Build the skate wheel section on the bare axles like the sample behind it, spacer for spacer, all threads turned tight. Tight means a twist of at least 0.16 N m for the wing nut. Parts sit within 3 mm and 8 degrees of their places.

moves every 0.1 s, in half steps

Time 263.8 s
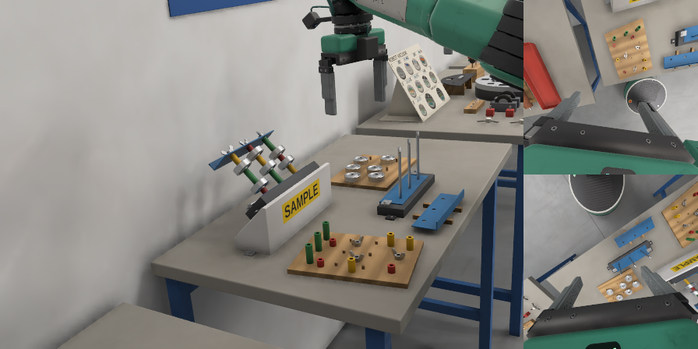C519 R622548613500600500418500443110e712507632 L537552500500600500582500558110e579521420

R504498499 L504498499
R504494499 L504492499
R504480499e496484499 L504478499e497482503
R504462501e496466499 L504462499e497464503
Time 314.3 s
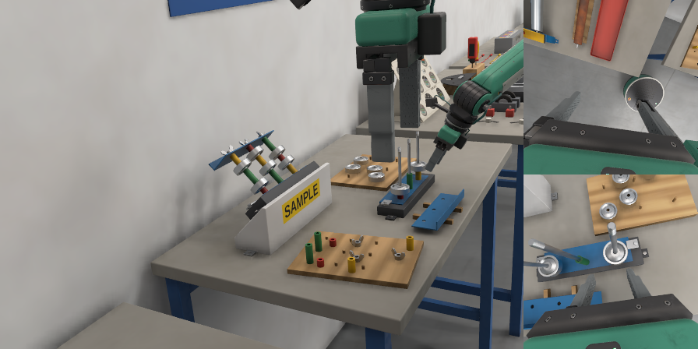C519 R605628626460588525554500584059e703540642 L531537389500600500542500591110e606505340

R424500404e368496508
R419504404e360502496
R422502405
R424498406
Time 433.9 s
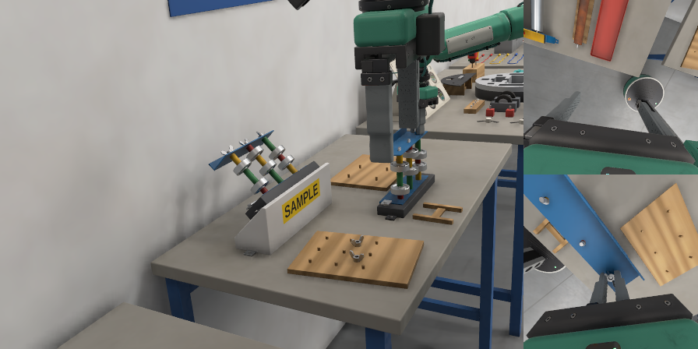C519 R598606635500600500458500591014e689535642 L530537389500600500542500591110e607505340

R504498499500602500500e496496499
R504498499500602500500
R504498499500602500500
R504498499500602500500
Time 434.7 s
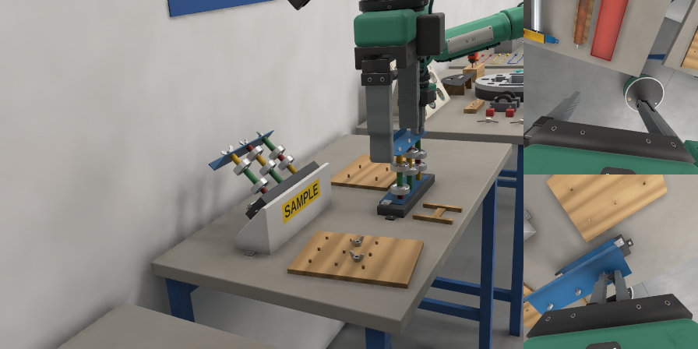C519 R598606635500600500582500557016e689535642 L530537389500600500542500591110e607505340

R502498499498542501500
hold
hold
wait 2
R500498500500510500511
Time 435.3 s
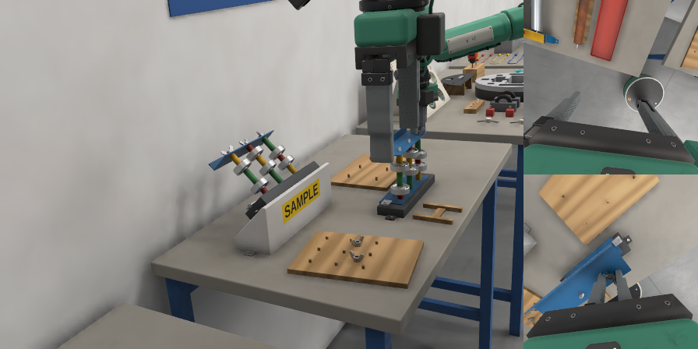C519 R598606635500600500587500549019e689535642 L530537389500600500542500591110e607505340

hold
hold
hold
R504488499
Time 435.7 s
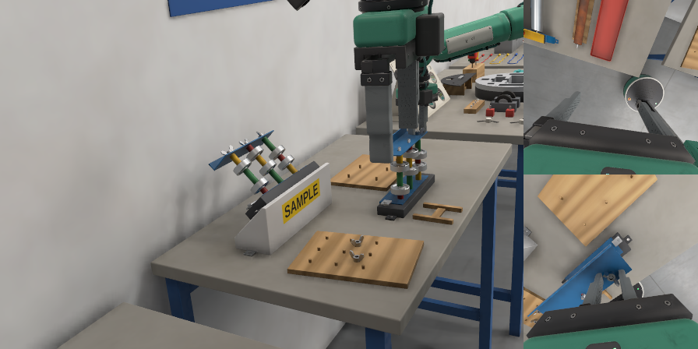C519 R598606635500600500589500546030e689535642 L530537389500600500542500591110e607505340

R504468499
R491458480500498500500e485482498
R470462444e457478497
R449472411502494499500e431480494
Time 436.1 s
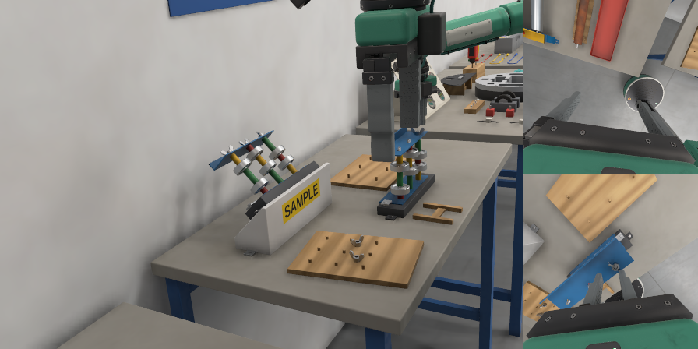C519 R595599630500600500589500547030e686532642 L531537389500600500542500591110e607505340

R439486391500492500500e413484490
R436496384500490500500
R436500384500490500500
R437500386500490500500
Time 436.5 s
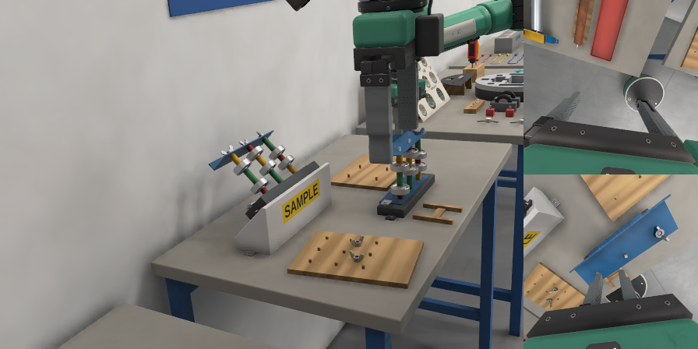C519 R583597609500600501586500552030e667529639 L530537389500600500542500591110e607505340

R437500386498490501500
R437508386498490501500e393498458
R437524388498490501500e392500450
R439538393501490502500e397514446
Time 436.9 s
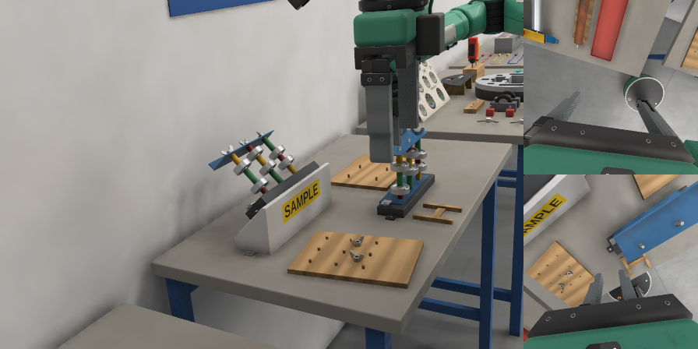C519 R567600582501600500581500558030e644529630 L530537389500600500542500591110e607505340

R442550397501490502500e402528443
R443558398498490501500e407534437
R445562398498490501500
R444560400501490502500
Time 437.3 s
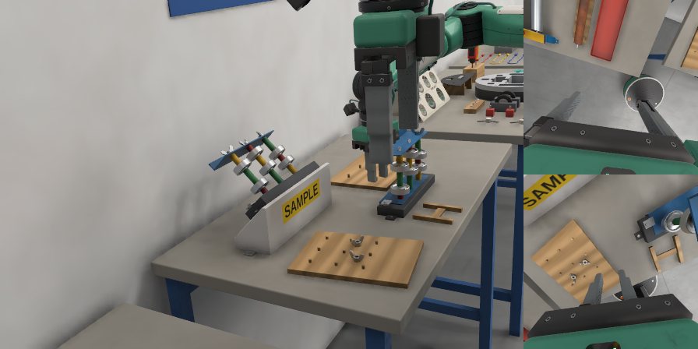C519 R554612560501600500577500564030e624535616 L530537389500600500542500591110e607506340

R444558400501490502500
R444558400499490503500
R445558404499490503500
R453548418501490502500
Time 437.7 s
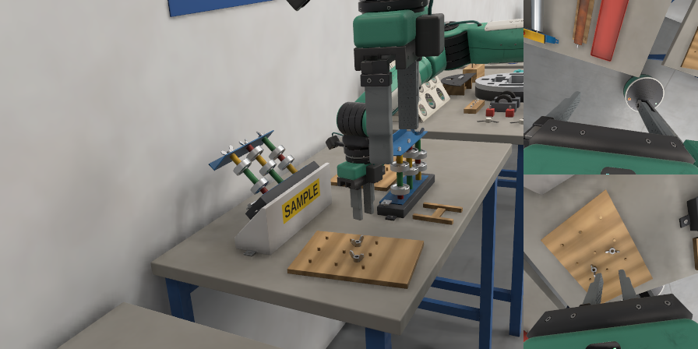C519 R541625538500600500572500570030e608545598 L530537389500600500542500591110e607505340

R469534443
R484518469501496502500
R494506489
hold
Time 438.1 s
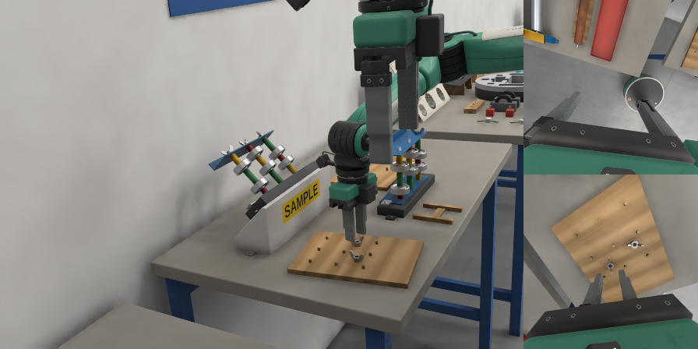C519 R536630530500600501569499572030e603548589 L530537389500600500542500591110e607505340

R503498501498500501500
hold
hold
R503510501
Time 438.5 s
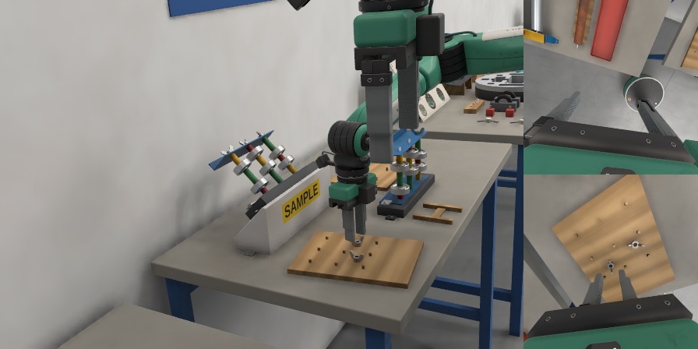C519 R536630530500600500569500572030e603549589 L530537389500600500542500591110e607505340

R504524501
R504544499
R502554499
R502548499
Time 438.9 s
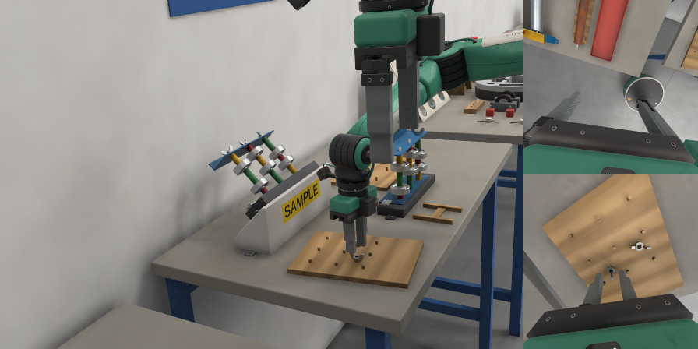C519 R536637529500600500569500572030e603554587 L530537389500600500542500591110e607505340

R503534501
R503516501
hold
hold
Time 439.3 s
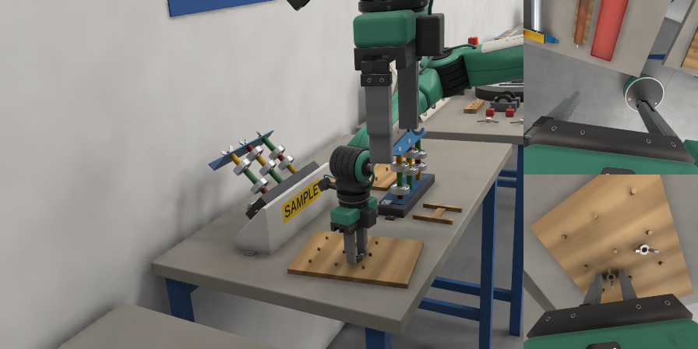C519 R536644529500600500569500572030e603557586 L530537389500600500542500591110e607505340

R503498501
hold
hold
R503498501500500500470
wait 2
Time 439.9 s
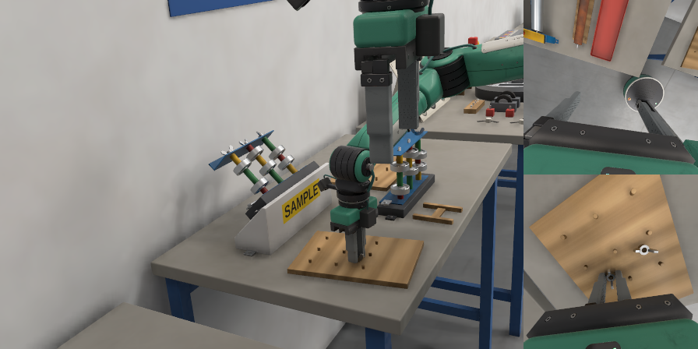C519 R536644530500600500569500572015e603557586 L530537389500600500542500591110e607505340

hold
R504490499
R504478499
R504456505500490500500
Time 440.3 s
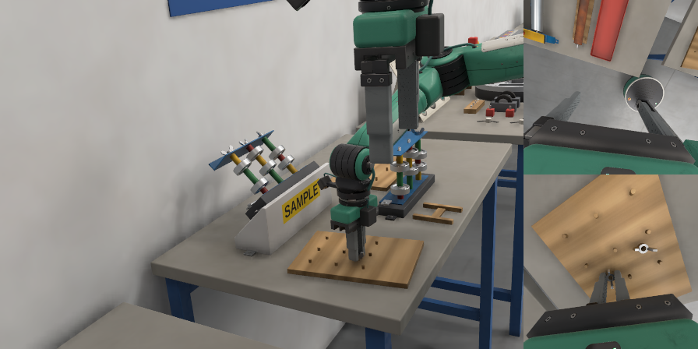C519 R536642529500600500569500572015e603556587 L530537389500600500542500591110e607505340

R509434514500470500500
R517424534500444500500e514448538
R531428559500420500500
R541438577500406500500
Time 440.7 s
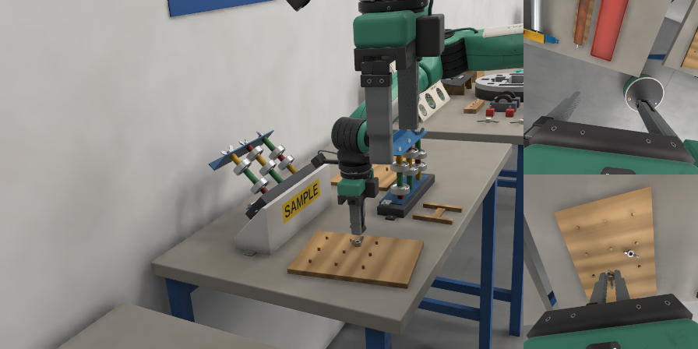C519 R540628536500600500537500593015e606546595 L530537389500600500542500591110e607506340

R546444586500400500500
R547446588500400500500
R547446588499400498500
R546448586499398498500
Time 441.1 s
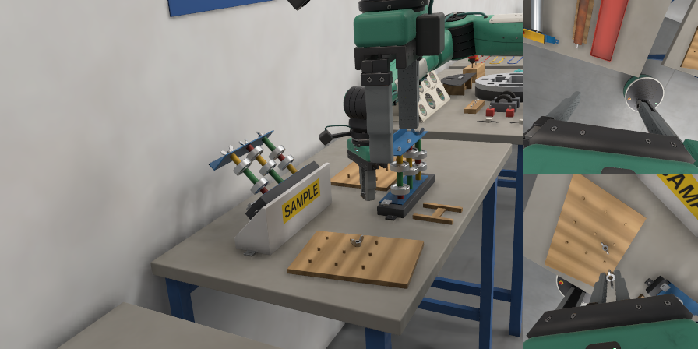C519 R548617552499600500474500597015e619538612 L530537389500600500542500591110e607506340

R546448586500398500500e562468556
R546448586500400500500
R547446588500400500500
R547450590500400500500
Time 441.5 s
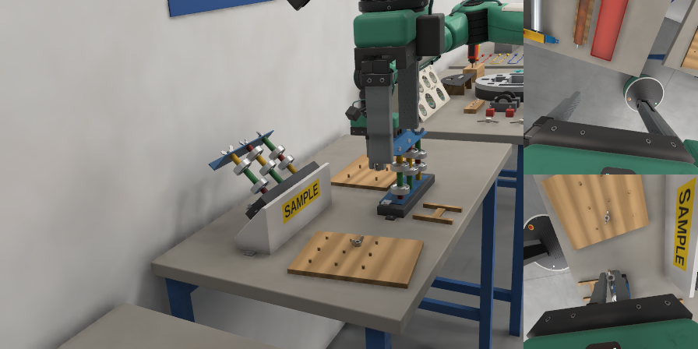C519 R558605573500600500411500546015e634532624 L530537389500600500542500591110e607506340

R548454592500398500500
R550468593502398499500e573490540
R551482595502400499500e574492535
R551494597500400500500
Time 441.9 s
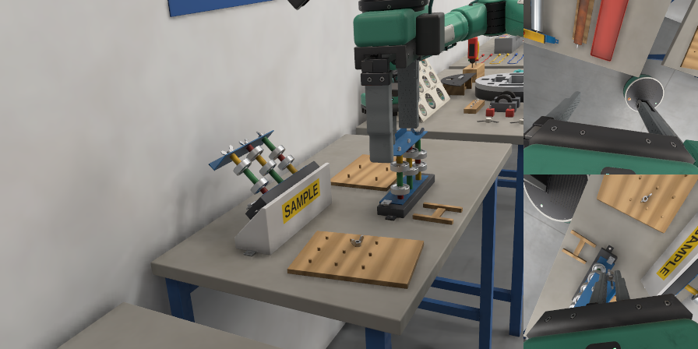C519 R568598592499600500403500475015e651530633 L530537389500600500542500591110e607505340

R552502599500400500500
R549504596500398500500
R547506590502398499500
R538506574502410499500e548502512
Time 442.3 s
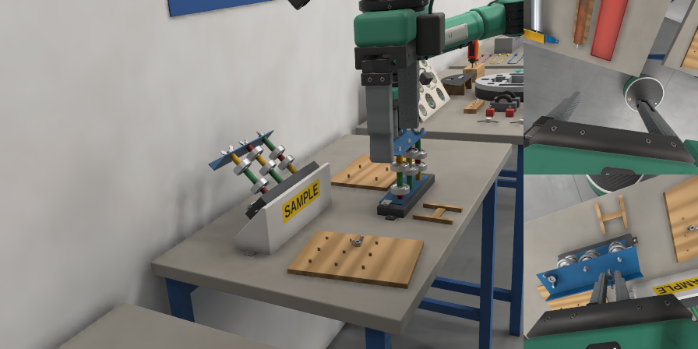C519 R578599612500600500446500416015e667533639 L530537389500600500542500591110e607506340

R527502552500430500500
R515500529500454500500
hold
hold
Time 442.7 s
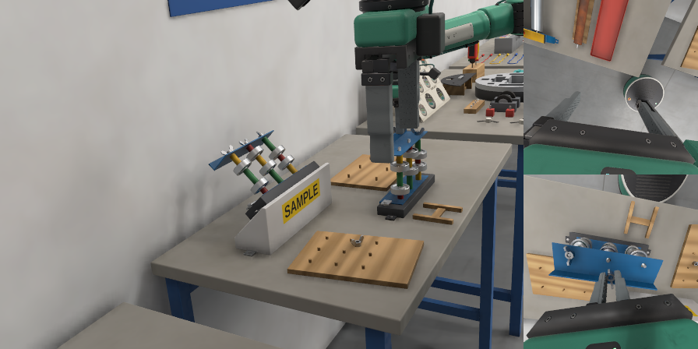C519 R582600620500600500478500402015e672533640 L530537389500600500542500591110e607506340

hold
R514500498
R526502496
R530506497
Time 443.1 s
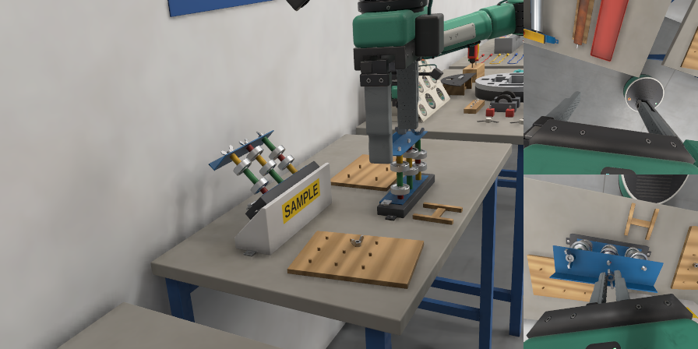C519 R584600619500600500478500402015e674533641 L530537389500600500542500591110e607506340

R527512498
R516514499
R508512500
R502512499
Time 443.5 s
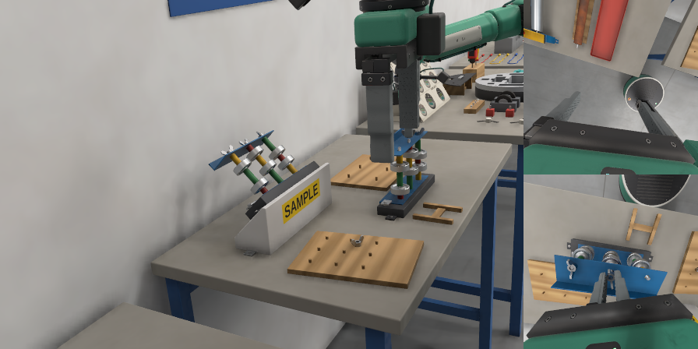C519 R588603619500600500478500402015e677534641 L530537389500600500542500591110e607506340

R502512499
hold
hold
R503502501
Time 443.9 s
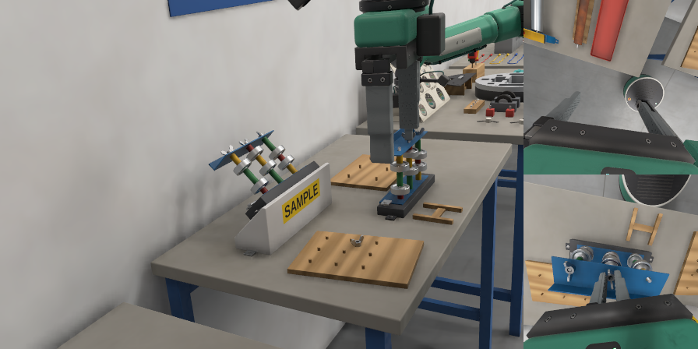C519 R588605619500600500478500402015e677535641 L530537389500600500542500591110e607506340

hold
hold
R503504501
R502510499500502500500
R502510499500520500500
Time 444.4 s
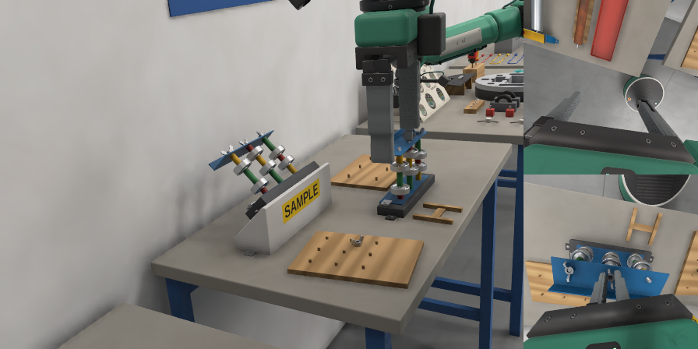C519 R588605619500600500476500403015e677535641 L530537389500600500542500591110e606506340

R502508499500542500500
R504508499500570500500
R504506499500590500500e500498500
R504504499500600500500
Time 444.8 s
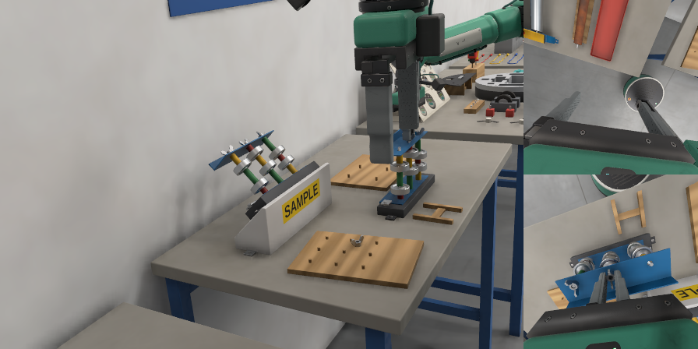C519 R588605619500600500430500429015e677535641 L530537389500600500542500591110e606506340

R504504499499604498500
R504502499498602501500
R504500499500602500500e496498499
R504498499500604500500
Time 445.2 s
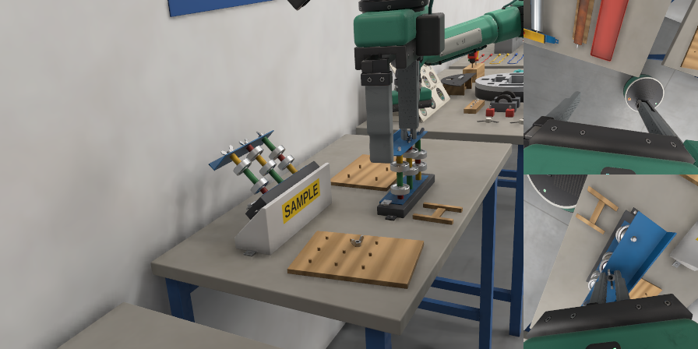C519 R588605619500600500401500486015e677535641 L530537389500600500542500591110e607506340

R504496499500602500500
R503494497500586500500e493494498
R503490497500570500500
R503490497498540501500
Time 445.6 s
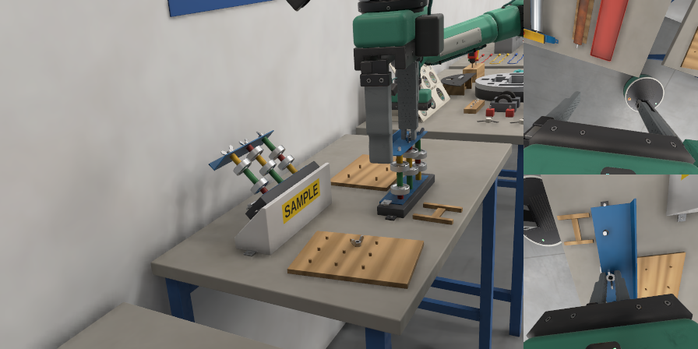C519 R588605619500600500412500548015e677534641 L530537389500600500542500591110e607506340

R503490497498514501500
R503490497500502500500
hold
R503490497500500500529
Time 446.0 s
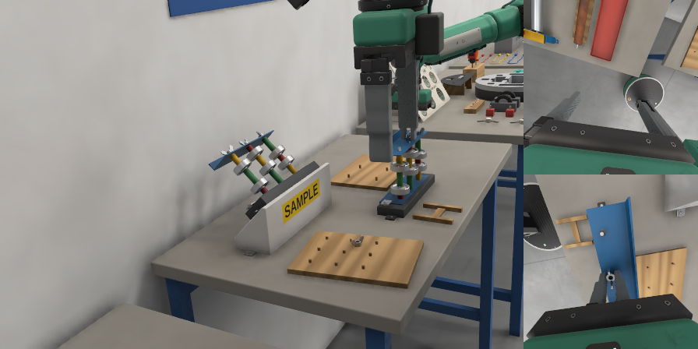C519 R588605619500600500416500554015e677534641 L530537389500600500542500591110e607506340

hold
R504492499
hold
R501498502
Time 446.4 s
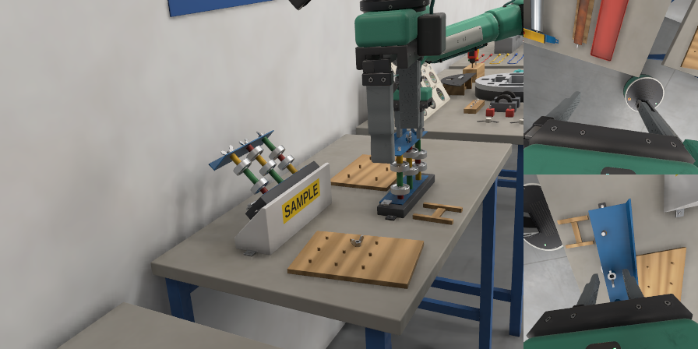C519 R588604619500600500416500554044e677534641 L530537389500600500542500591110e607506340

R504486501
R510472497
R522470485
R534476475
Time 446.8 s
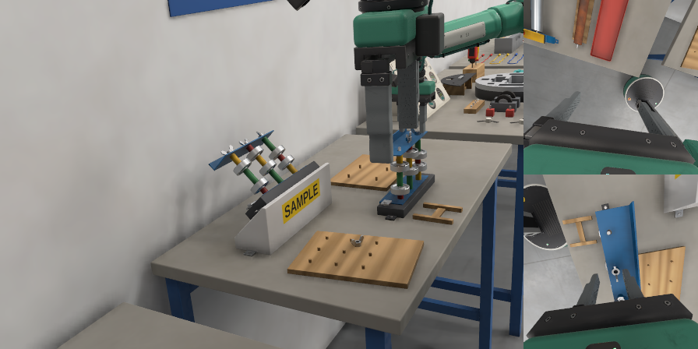C519 R591599617500600500416500554044e679533641 L530537389500600500542500591110e607506340

R538492469
R537508470
R520526477
R502536485
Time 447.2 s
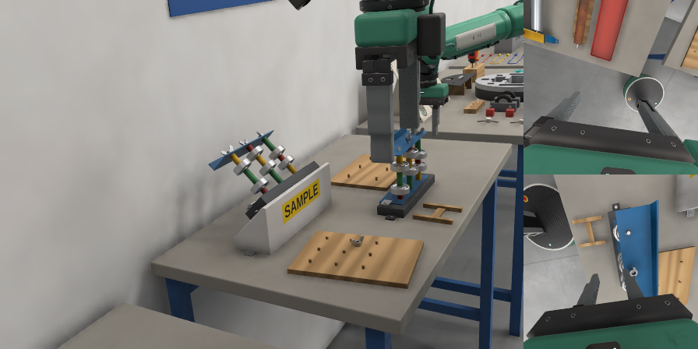C519 R596602611500600500416500554044e683534642 L530537389500600500542500591110e606506340

R482526489
R471510494
R467498508e470492497
R474498523
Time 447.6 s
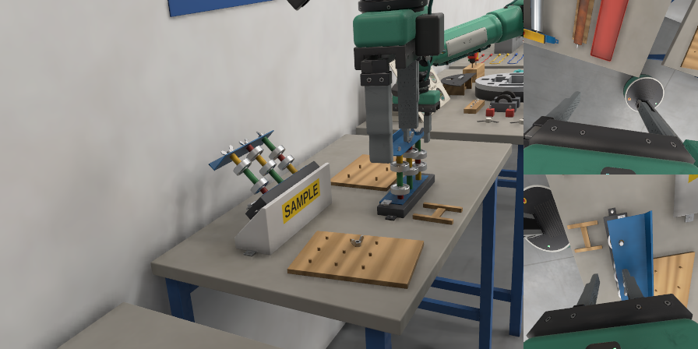C519 R590604611500600500416500554043e677535641 L530537389500600500542500591110e606506340

R488498535
R507500544
R524498543
R537498537
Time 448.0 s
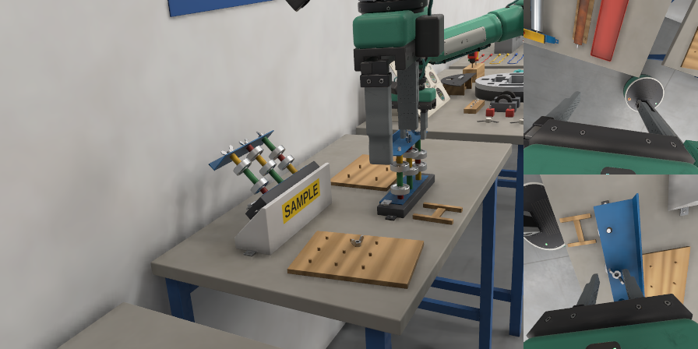C519 R591604619500600500415500553044e679535642 L530537389500600500542500591110e607505340

R543498516
R542500493
R530500474
R516500464
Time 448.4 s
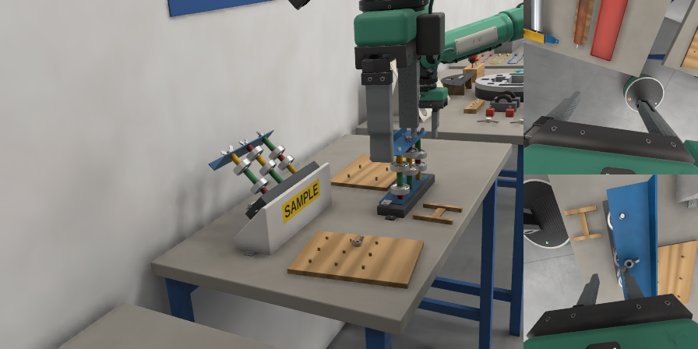C519 R598605618500600500416500554044e686535642 L530537389500600500542500591110e607505340

R494498456
R477498455
R467498468e450492495
R463500489
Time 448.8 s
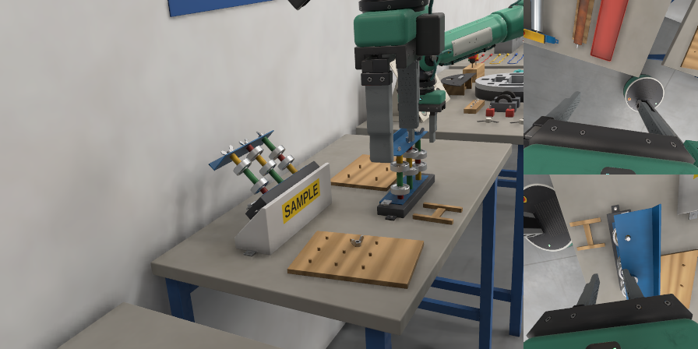C519 R594605610500600500416500554044e680535642 L530537389500600500542500591110e606505340

R468498510
R476498524
R493498538
R511500547
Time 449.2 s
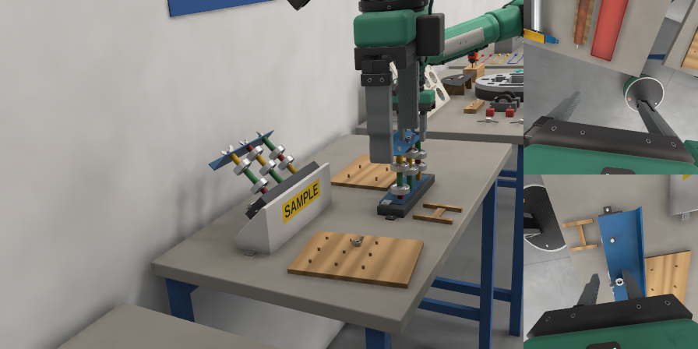C519 R589605615500600500415500553044e676534641 L530537389500600500542500591110e606505340

R528500542
R539500532
R543500510
R539498490
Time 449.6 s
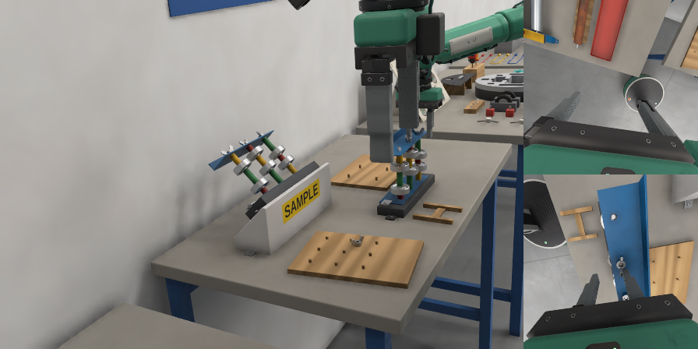C519 R596605620500600500415500553045e684535642 L530537389500600500542500591110e607506340

R526498471
R511498461
R491500457
R474500458e457492497
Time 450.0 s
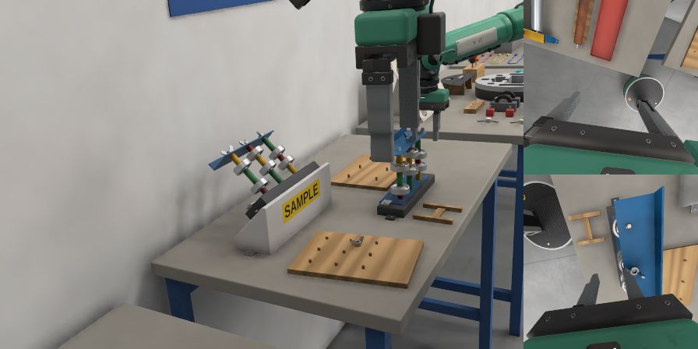C519 R597605613500600500416500554044e684536642 L530537389500600500542500591110e606506340

R466500471
R464498492
R469498514
R477498528
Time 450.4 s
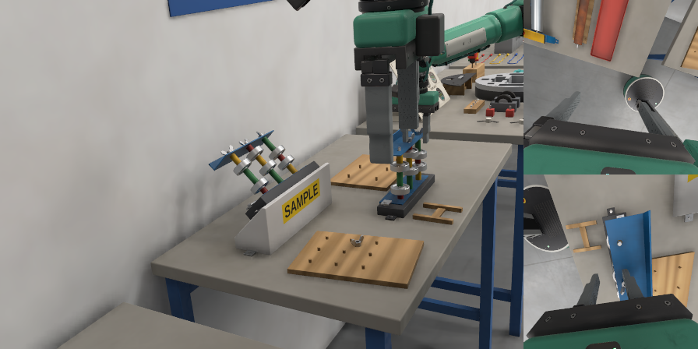C519 R590605612500600500416500554043e677535641 L530537389500600500542500591110e606506340

R496498539
R514500546
R532500540
R540500527
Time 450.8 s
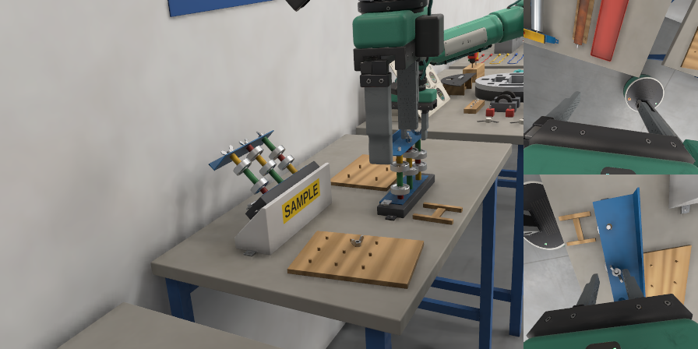C519 R592605620500600500415500553044e680535642 L530537389500600500542500591110e607506340

R542498506
R538498486
R523500468
R508500458e485494498
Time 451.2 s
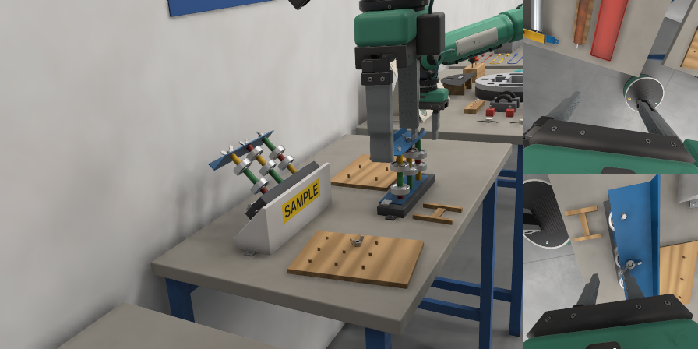C519 R598605616500600500416500554044e686536642 L530537389500600500542500591110e607506340

R488498456
R473498460
R465498475
R463500497
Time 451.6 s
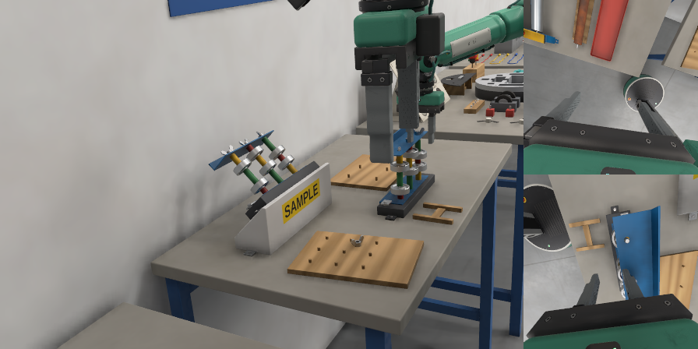C519 R592605610500600500416500554044e679535642 L530537389500600500542500591110e606506340

R470500518
R480500531
R501498542
R516500545
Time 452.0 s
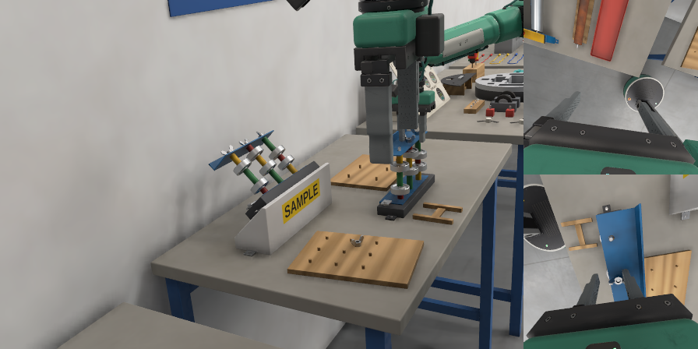C519 R589605616500600500415500553044e677535641 L530537389500600500542500591110e607506340

R506502532
R489502512
R485502498
hold
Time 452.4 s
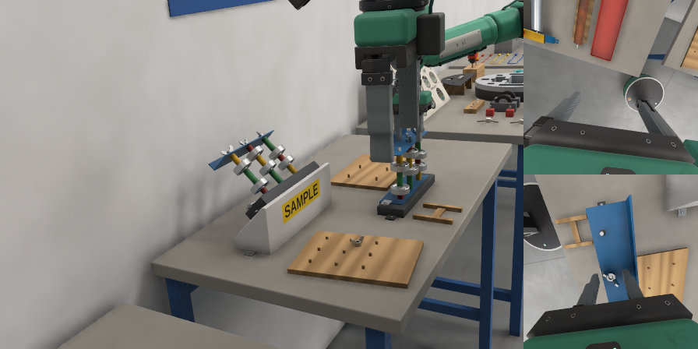C519 R588606619500600500416500554044e676536641 L530537389500600500542500591110e607506340

hold
hold
hold
hold
